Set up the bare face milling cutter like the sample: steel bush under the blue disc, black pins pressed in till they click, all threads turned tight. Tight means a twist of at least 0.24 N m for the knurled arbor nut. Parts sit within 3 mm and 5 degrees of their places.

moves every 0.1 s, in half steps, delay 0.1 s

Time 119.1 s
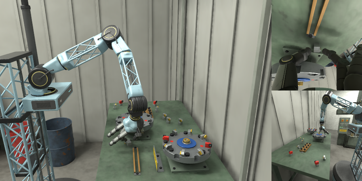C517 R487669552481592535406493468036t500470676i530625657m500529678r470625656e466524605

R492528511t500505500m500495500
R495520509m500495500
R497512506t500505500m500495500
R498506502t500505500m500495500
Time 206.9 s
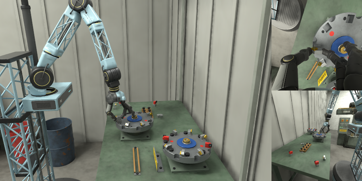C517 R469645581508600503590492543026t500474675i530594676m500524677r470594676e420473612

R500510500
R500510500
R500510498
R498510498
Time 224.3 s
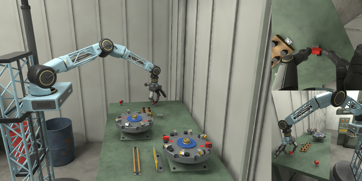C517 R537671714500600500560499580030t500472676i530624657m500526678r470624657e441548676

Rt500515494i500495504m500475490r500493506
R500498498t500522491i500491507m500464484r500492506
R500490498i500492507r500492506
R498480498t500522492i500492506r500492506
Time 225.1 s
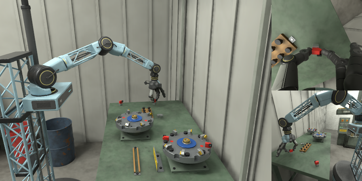C517 R537666712501600500562499579026t500474675i530610669m500524677r470609668e439542675

R490454424500522500500i500492504r500492504
R490454412500524500500i500496502r500492504
R489456406500524502500i500500499r500493504
R487458405500526502500i500497501r500495503e487442476
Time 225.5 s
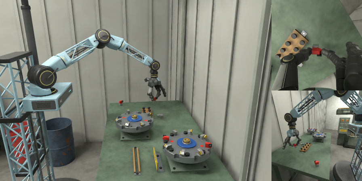C517 R535656696501600501573499568026t500474675i530601674m500524677r470600673e436528672

R487462405500526502500e487448478
R487462405498526502500i500494503e489452474
R487464401498528502500e490454470
R487466401500528500500e492458471
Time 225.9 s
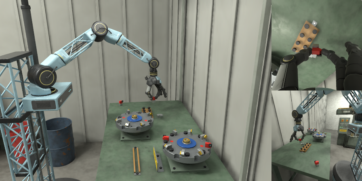C517 R532648676501600501585499553026t500474675i530598675m500524677r470595676e433515666

R487468403500526500500e494462471
R487470401500526502500e496466471
R487472401500528502500
R487472399498528502500
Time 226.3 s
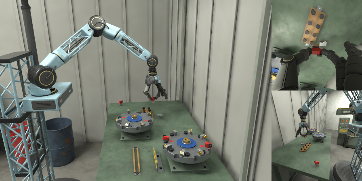C517 R529641655501600501594499534026t500474675i530596676m500524677r470595676e432506659

R487474401498526502500
R487476399500528500500
R487478399500528500500e502480470
R487480399500528502500e504484474
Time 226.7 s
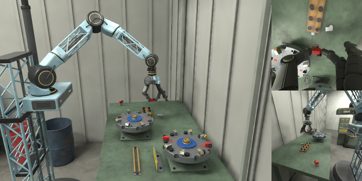C517 R527635633501600501599499514026t500474675i530596676m500524677r470595676e432500651

R487484401500528502500e508486471
R487486399500528500500e509486467
R486488397498528500500e511490467
R485492399498526502500e516496468
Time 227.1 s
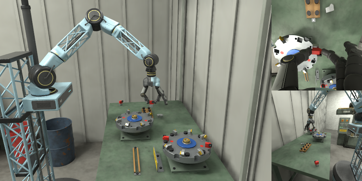C517 R524632611501600501600499492026t500474675i530596676m500524677r470595676e433496644

R489502404500526502500e520502468
R490512412500524500500e524508469
R490522428500520500500e526512475
R493530449500514500500
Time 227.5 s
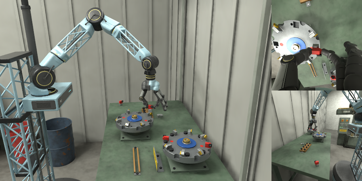C517 R521632590500600500596500473026t500474675i530596676m500524677r470595676e437496637

R498536471498508500500
R500534488
R498524498
R500512500
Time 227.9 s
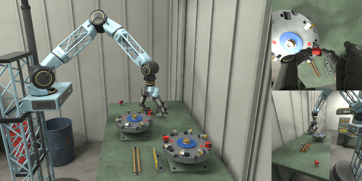C517 R520640582500600500594500466026t500474675i530596676m500524677r470595676e443500634

R500504500
hold
hold
hold
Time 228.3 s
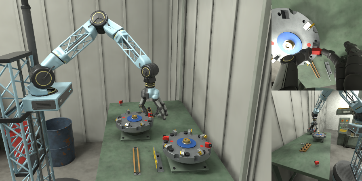C517 R520642582500600500594500466026t500474675i530596676m500524677r470595676e443501634

R500500502
R498504502
R498508502
R498510502
R500510500
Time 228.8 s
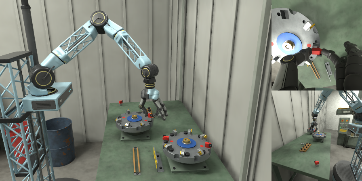C517 R520643583500600500594500466026t500474675i530596676m500524677r470595676e443501634

R500510500
R500510500
R500510500
R500510500
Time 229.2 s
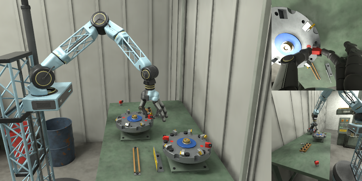C517 R520646583500600500594500466026t500474675i530596676m500524677r470595676e444502634

R500510500
R498510500
R498510500
R500508500e503510506
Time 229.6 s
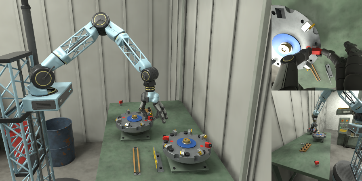C517 R520648583500600500594500466026t500475675i530596676m500524677r470595676e445503634

R500508500e503510508
R500510500e504506503
R500508500
R500498500
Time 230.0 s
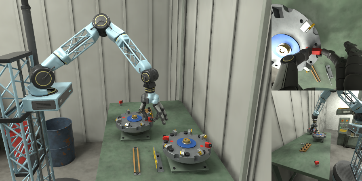C517 R520650583500600500594500466026t500475675i530596676m500524677r470595676e446505634

hold
hold
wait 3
Rt500521492i500499500m500467486
Rt500510497m500484495
